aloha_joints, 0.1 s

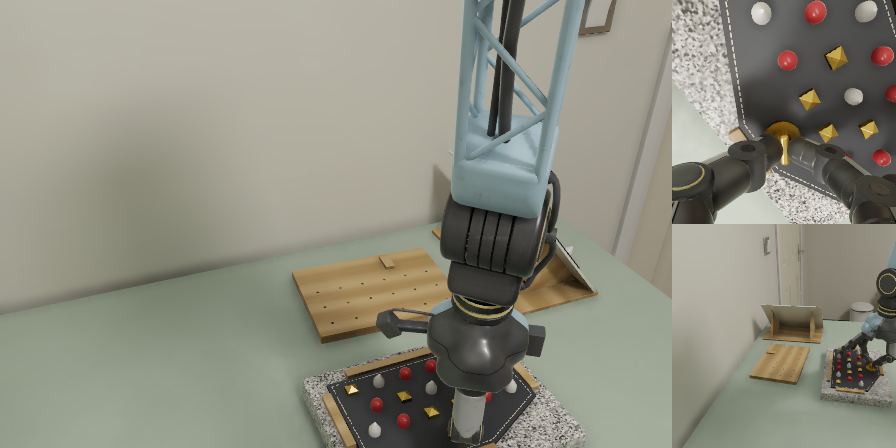R joints 0 38 -16 130 45 9 -10, 548 -142 72, 9 -9 -99, 68 -72 12, 2, tips 0 -13 175, 30 107 171, 0 12 178, -30 95 176. Torso joints 595. Camera 203 274 640, 71 -49 -52, -57 -82 0
[-0.003, 0.669, -0.288, 2.274, 0.791, 0.159, -0.183, 0.01, 0.000, -0.013, 0.175, 0.030, 0.107, 0.171, 0.000, 0.012, 0.178, -0.030, 0.095, 0.176, 0.595]

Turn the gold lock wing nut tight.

[-0.147, 0.701, -0.432, 2.260, 0.882, 0.230, 0.049, 0.00, 0.000, -0.003, 0.171, 0.030, 0.107, 0.171, 0.000, -0.005, 0.170, -0.030, 0.095, 0.176, 0.595]
